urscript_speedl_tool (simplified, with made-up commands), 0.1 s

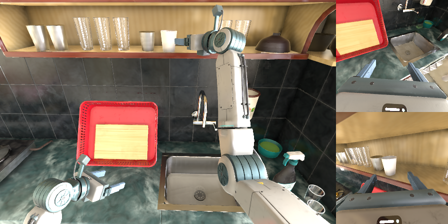R 78 82 714, -47 7 88, 88 -1 47, 88. L -209 526 433, 43 57 70, 85 0 -52, 92. Head 2 29. Camera 960, 0 49 87, 100 0 0

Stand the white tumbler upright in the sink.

right: speedl(in_tool([-0.007, -0.035, 0.147, 0.00, 0.00, 0.00]), a=5)
right: rq_move(52)
left: speedl(in_tool([0.000, 0.000, 0.000, 0.00, 0.00, 0.00]), a=5)
left: rq_move(43)
set_head([0.00, 0.00])
